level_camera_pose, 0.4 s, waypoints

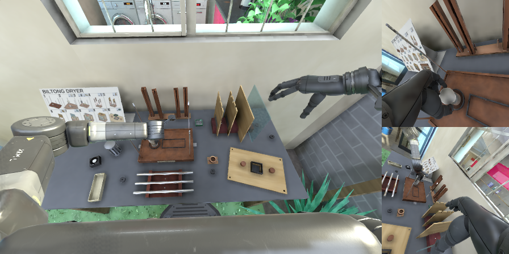R 331 337 331, -17 98 12, -82 -21 53, 96, tips 15 -12 123, 21 106 124, 4 106 125, -13 107 122, -28 104 102. L -204 627 377, 0 100 0, 73 0 -68, 28, tips 12 -18 125, 17 -77 126, 6 -45 70, -10 -42 62, -22 -41 56. Base. Head -2 54. Camera 712, 0 81 59, 100 0 0
R583584333483598512418479553096t500500500i500500500m500500500r500500500l500500500 L449657344500600500573500432028t500500500i500500500m500500500r500500500l500500500 B500500500 E500500

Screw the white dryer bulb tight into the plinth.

L449657344500600500573500432007t500481497i500521497
